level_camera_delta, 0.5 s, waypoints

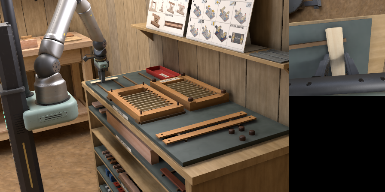R -296 602 2097, -7 99 15, -41 -17 90, 32. Base. Camera 640, -3 33 94, 100 8 0

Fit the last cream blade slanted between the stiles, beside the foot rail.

R513438476489500495490
